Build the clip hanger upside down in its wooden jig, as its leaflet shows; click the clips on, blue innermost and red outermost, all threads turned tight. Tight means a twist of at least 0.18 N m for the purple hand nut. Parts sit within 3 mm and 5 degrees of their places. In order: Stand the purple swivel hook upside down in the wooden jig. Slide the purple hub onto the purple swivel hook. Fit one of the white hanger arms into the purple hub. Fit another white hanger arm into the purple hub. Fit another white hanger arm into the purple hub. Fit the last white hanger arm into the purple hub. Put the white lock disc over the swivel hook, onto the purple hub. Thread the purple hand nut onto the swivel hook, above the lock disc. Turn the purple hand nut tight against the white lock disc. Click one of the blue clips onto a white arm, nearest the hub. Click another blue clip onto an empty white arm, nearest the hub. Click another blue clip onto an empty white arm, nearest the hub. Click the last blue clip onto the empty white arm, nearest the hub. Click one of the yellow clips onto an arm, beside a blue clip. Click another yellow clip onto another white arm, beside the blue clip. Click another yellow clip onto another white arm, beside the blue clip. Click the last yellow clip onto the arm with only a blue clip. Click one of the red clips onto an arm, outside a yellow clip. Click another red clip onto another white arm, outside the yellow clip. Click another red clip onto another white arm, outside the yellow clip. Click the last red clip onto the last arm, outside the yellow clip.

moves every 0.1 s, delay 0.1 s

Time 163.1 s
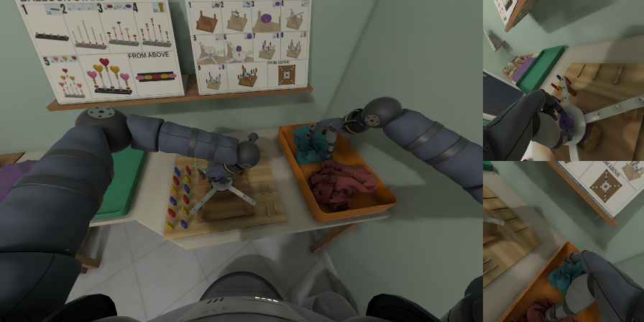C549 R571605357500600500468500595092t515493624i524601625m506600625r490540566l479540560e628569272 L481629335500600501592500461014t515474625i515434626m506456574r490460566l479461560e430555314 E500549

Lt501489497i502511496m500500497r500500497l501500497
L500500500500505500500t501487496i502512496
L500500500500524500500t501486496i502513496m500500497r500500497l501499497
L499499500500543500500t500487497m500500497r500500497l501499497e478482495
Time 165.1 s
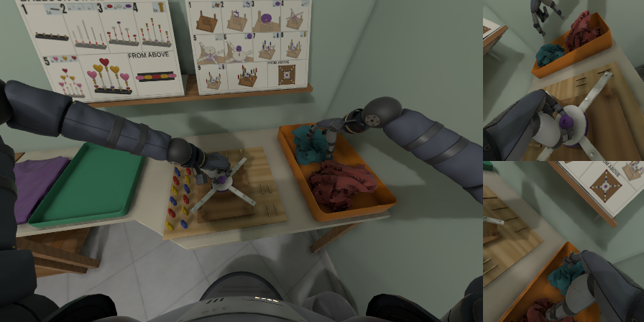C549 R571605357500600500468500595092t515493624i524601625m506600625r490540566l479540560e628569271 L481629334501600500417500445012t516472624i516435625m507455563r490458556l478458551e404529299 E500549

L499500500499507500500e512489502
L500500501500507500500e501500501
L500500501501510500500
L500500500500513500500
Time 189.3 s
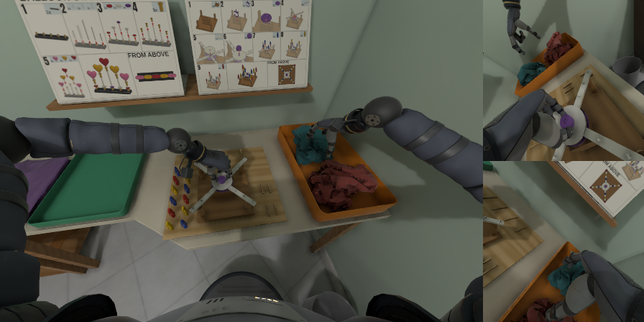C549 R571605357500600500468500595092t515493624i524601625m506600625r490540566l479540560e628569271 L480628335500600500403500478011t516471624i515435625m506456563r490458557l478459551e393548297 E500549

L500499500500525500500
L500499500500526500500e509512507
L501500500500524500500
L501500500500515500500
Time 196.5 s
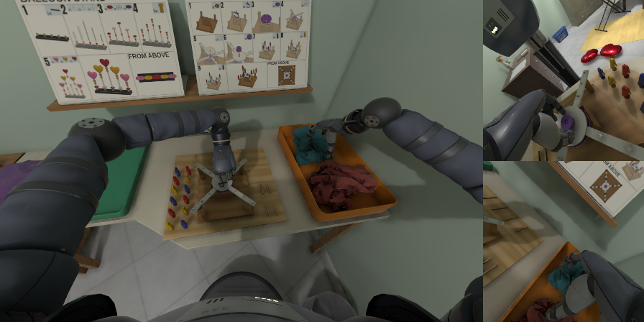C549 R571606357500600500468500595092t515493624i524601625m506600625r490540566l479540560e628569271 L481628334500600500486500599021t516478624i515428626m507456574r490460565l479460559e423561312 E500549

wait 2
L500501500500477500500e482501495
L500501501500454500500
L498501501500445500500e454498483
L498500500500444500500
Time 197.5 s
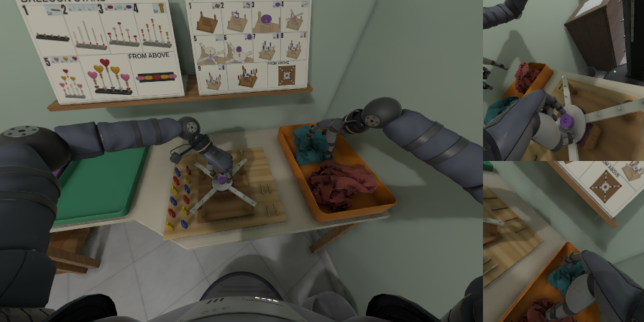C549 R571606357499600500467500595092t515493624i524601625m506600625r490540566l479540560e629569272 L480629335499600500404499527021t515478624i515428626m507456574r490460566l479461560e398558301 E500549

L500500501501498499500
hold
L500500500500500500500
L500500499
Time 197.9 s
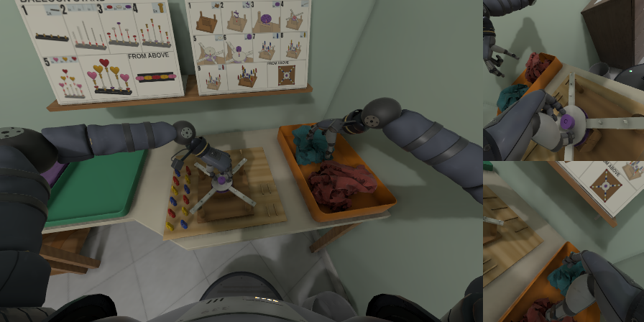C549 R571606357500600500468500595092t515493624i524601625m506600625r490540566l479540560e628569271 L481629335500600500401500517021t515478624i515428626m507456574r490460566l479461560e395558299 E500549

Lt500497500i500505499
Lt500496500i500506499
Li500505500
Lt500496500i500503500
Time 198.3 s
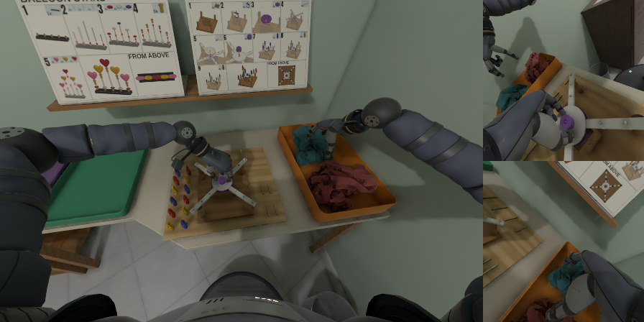C549 R571606357500600500468500595092t515493624i524601625m506600625r490540566l479540560e628569271 L481629335500600500402500517018t516477624i515430625m507456574r490460566l479461560e396558299 E500549

Lt499500500i500499500
Lt501487497i502513496m500500499r500499498l500499498
Lt502473491i504526490m500500497r500500497l501500497
Lt504465485i506534484r500500497l501500497
Lm500500497r500500497l501500497
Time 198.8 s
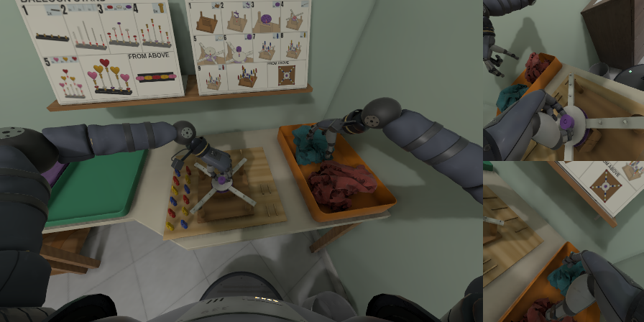C549 R571606357500600500468500595092t515493624i524601625m506600625r490540566l479540560e628569271 L481629335500600500402500517012t515473624i516434625m507456573r490460565l479461558e396558299 E500549

Lt504466485i506534484m500500497r500500497
Li506534485m500500497r500500497l500500498
Lm500500497r500500497l500500498
Lm500500497l500500498
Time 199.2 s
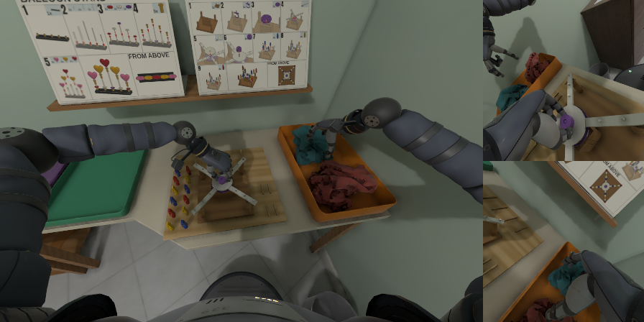C549 R571606357500600500468500595092t515493624i524601625m506600625r490540566l479540560e629569271 L481629335500600500402500517011t515471624i516434625m507456569r491460561l479461555e396558299 E500549

L500499500m500500497r500499497l500499498
L500499500500502500500
L500499499500510500500t505466486i505534484m500500497r499499498l500499498
L500499499500517500500e509503506
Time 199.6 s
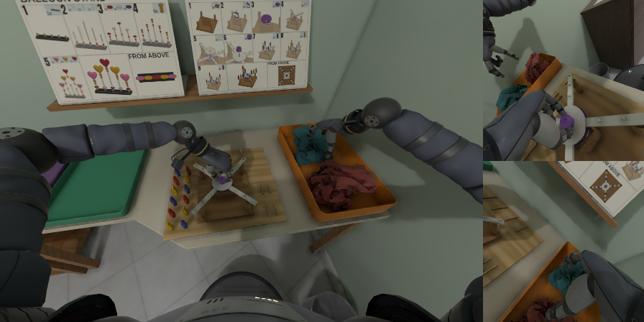C549 R571606357500600500468500595092t515493624i524601625m506600625r490540566l479540560e629569271 L481629335500600500402500518011t515471624i516434625m507456565r491459558l479460553e396558299 E500549

L500499499500512500500
L500499499m500499499r500498499l500499499
L500499499500501500500
hold
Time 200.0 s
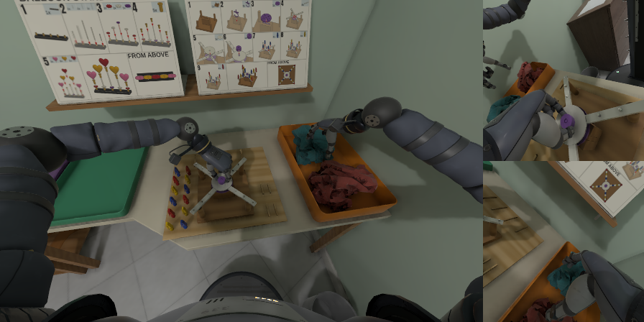C549 R571606357500600500468500595092t515493624i524601625m506600625r490540566l479540560e628569271 L480629334500600500406500534011t518471624i516435625m507456563r490459557l478459551e398558301 E500549

hold
L500499499500507501500t500467485
L500499499500515501500
L500500499500518500500
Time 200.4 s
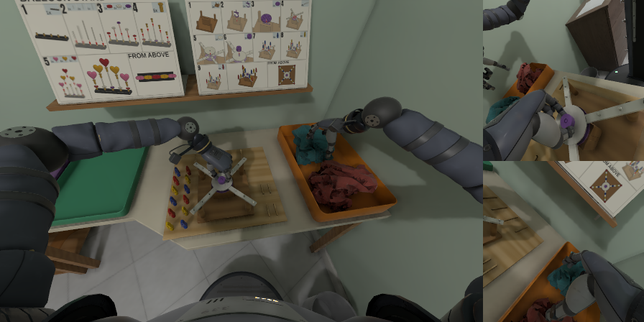C549 R571606357500600500468500595092t515493624i524601625m506600625r490540566l479540560e629569271 L481629335500600500407500538011t519471624i515435625m507455563r490457556l478458551e399559301 E500549

L500500499500516500500
L500500498500510500500
Lt496468486i507534483
hold
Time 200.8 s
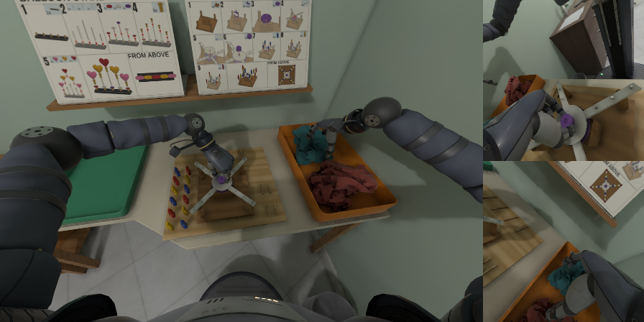C549 R571606357500600500468500595092t515493624i524601625m506600625r490540566l479540560e628569271 L481629335500600500417500556010t522470623i515435625m507455563r490457556l478458551e403561304 E500549

hold
L499499499500508500500t494468486e508498505
L500499499500515500500
L500500499500518501500
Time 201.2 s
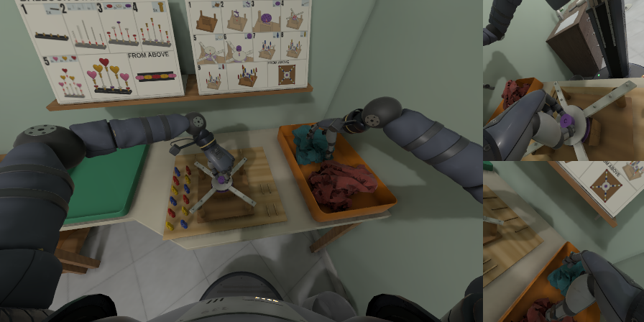C549 R571605357500600500468500595092t515493624i524601625m506600625r490540566l479540560e629569271 L481628335501600500422500563010t522470624i515435625m507455563r490457556l478458551e405560305 E500549

L500500499500517501500
L499499499500511500500t492468486i507534483
hold
Lt490468486
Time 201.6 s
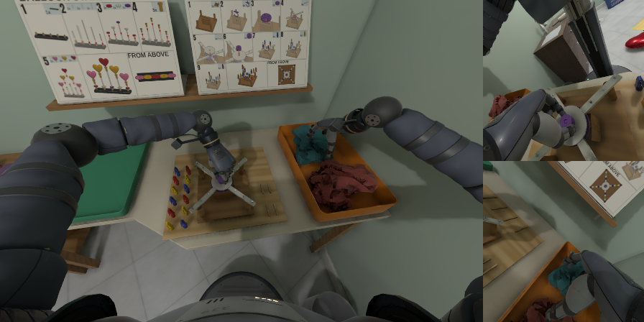C549 R571605357500600500468500595092t515493624i524601625m506600625r490540566l479540560e628569271 L481628334500600500435500576010t521471624i515435625m507455563r490457556l478458551e409561307 E500549

hold
L501500500500502501500
L501500500500508500500
L500499500500514500500
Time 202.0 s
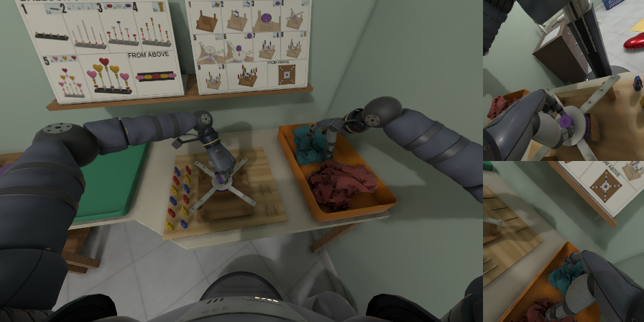C549 R571605357500600500468500595092t515493624i524601625m506600625r490540566l479540560e629569272 L481628334500600500437500578010t520471624i515435625m507455563r490457556l478458551e410561307 E500549

L500499500500517500500e515497506
L500500500500517500500
L500499500500511500500t491468486
hold
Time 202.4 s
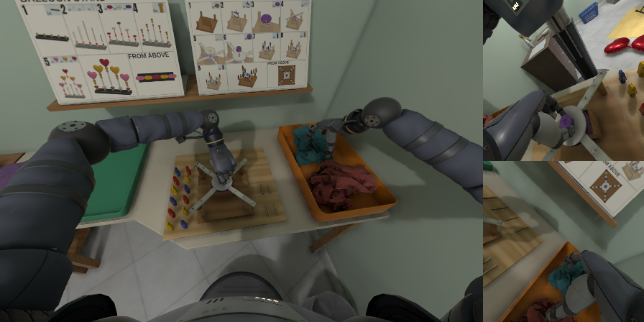C549 R571606357500600500468500595092t515493624i524601625m506600625r490540566l479540560e628569271 L481629334500600500456500590010t521471624i515435625m507455563r490457556l478458551e415561309 E500549

hold
L500500500500513500500
L500500499500523500500
L500499500500517501500
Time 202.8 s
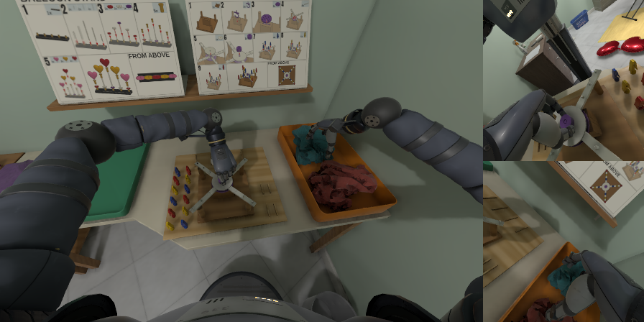C549 R571606357500600500468500595092t515493624i524601625m506600625r490540566l479540560e629569272 L481629335501600500467500595010t521471624i515435625m507455563r490457556l478458551e418562310 E500549

Lt489468485i506535482
L500500500
hold
Lt495475491i505528489
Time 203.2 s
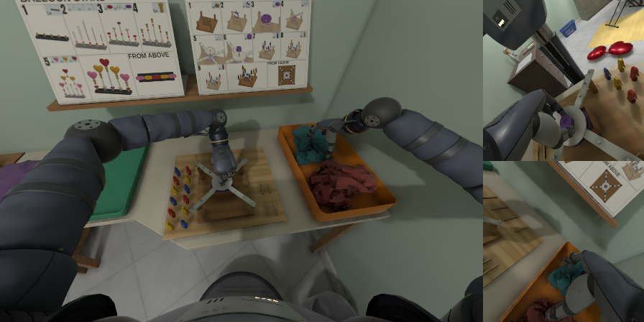C549 R571606357500600500468500595092t515493624i524601625m506600625r490540566l479540560e628569271 L481629334500600500476500597011t520471624i515435625m507455563r490457556l478458551e421562311 E500549

L500499500500502500500t496491498i502510498
Lt500501500i500499500
Lt499502500i500498500
Lt499503500i500497500
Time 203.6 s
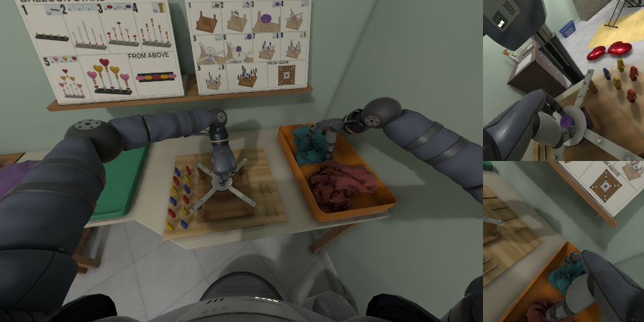C549 R571606357500600500468500595092t515493624i524601625m506600625r490540566l479540560e628569271 L481629334500600500477500597013t522472624i515433625m507455563r490457556l478458551e421562311 E500549

Lt499504500i500497500
hold
Lt498504500m500501503r500501502l500501502
Lt496502500m500501506r500501504l500501503
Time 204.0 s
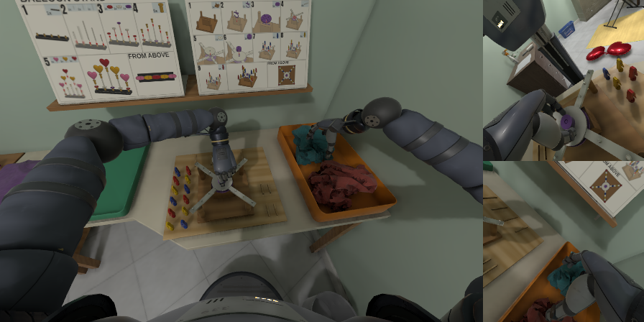C549 R571606357500600500468500595092t515493624i524601625m506600625r490540566l479540560e628569271 L481629334500600500477500597019t521476624i515430625m507455563r490457556l478458551e421562311 E500549

Li500499500m500500507r500503505l501502506
Lt497501500m500500506r500501506l500500504
Lm499500505l500500502
Lt498500500m499501504r500499503l500500502
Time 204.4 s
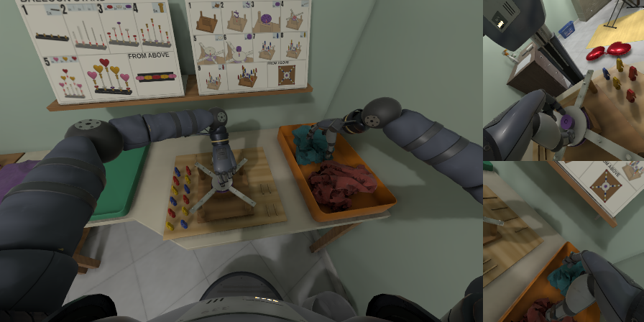C549 R571606357500600500468500595092t515493624i524601625m506600625r490540566l479540560e628569271 L481629334500600500477500597021t516478624i515428625m507456571r490460563l478460556e421562311 E500549

L500499500m500500502r500500502
L500492500m500500502r500500502
L498484499501498500500l500500501e495488500
L489484497501491500500
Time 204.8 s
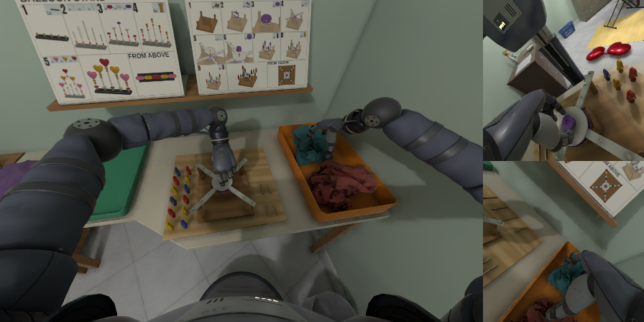C549 R571606357500600500468500595092t515493624i524601625m506600625r490540566l479540560e628569271 L481627334500600500477500597021t515478624i515428625m506457573r490460565l478460558e421561311 E500549

L478489494500482500500l501500501
L467498493499473499500
L461504492500468499500e446499473
L459507491500466500500l500501501e447498468
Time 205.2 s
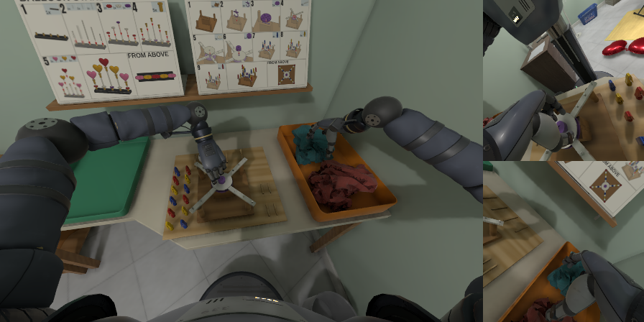C549 R571605357499600500467500595092t515493624i524601625m506600625r490540566l479540560e628569271 L470623332500600500448500586020t515478624i515428625m506457574r490459566l479460559e407557306 E500549

L460507490500466500500e449498463
L460507490500466500500
L460506491500466500500
L460507491500467499500
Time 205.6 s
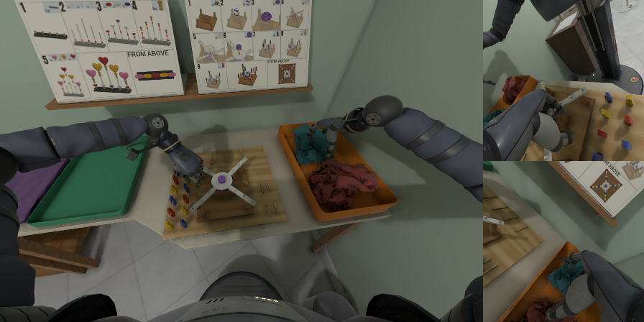C549 R571605357499600500468500595092t515493624i524601625m506600625r490540566l479540560e628569272 L452625328499600501413499548020t515478624i515428625m506457574r490460566l479461560e384556290 E500549

L460508490500467499500
L460507490500466500500e471497450
L463508491500468500500
L476516495500480500500
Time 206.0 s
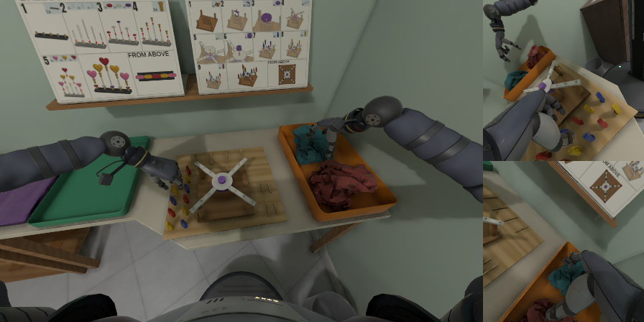C549 R571605357500600500467500595092t515493624i524601625m506600625r490540566l479540560e629569272 L435629324500600500400500499020t515478624i515428625m506457574r490460566l479461560e370557268 E500549

L489523498500492500500
L497517500
L500506500500499501500
hold
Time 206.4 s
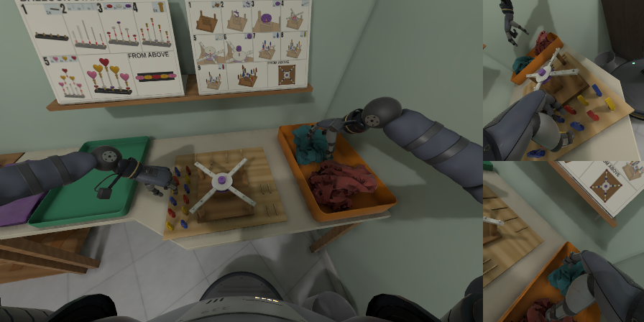C549 R571606357500600500468500595092t515493624i524601625m506600625r490540566l479540560e629569271 L430636322500600500401500486020t515478624i515428625m506457574r490460566l479461560e367559260 E500549

hold
hold
L500500501
Lt500496500i500505500
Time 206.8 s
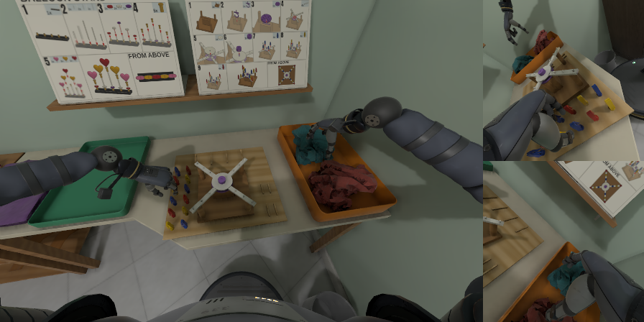C549 R571605357500600500468500595092t515493624i524601625m506600625r490540566l479540560e629569272 L430636323499600500401499486020t515478624i515428625m506457574r490460566l479461560e367559261 E500549

hold
Li500505500
Lt500497500i500505500
Lt500497500
